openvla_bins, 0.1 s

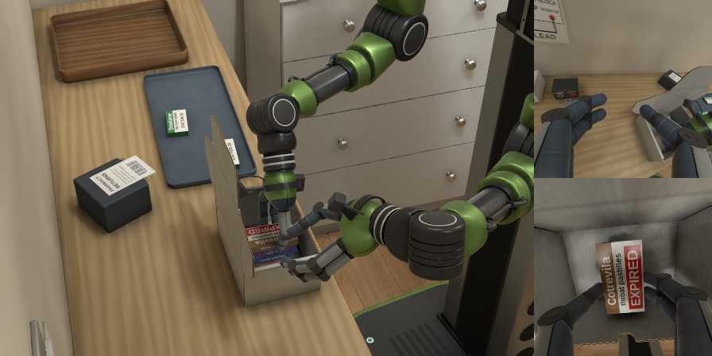R 16 105 1518, -6 78 62, -28 -61 74, 49, tips 0 -33 145, 12 33 146, -12 33 146. L 43 105 1190, -83 32 46, 7 -76 65, 45, tips 0 32 145, 12 -30 147, -12 -30 147. Base. Camera 1114, -2 -77 -64

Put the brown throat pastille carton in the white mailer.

128 128 128 128 128 128 98 128 125 128 128 130 128 128 130 128 128 128 128 128 128 128 91 128 128 128 128 128 128 128 128 128 128 128 128
